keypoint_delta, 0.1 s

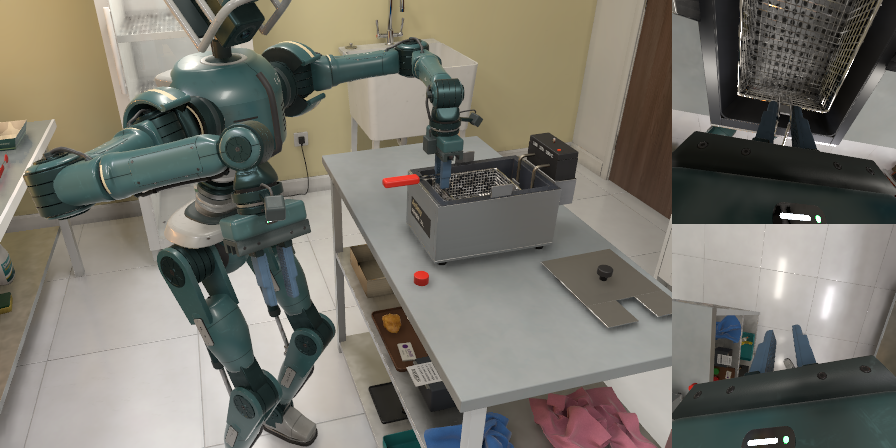R -94 490 665, 16 94 -29, -81 -4 -58, 24. L 227 606 1242, 1 100 1, 22 0 -97, 20. Base. Camera 779, -2 50 87, 100 3 0

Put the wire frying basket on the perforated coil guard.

R500500500 L500500500504500484496500516 B500500500
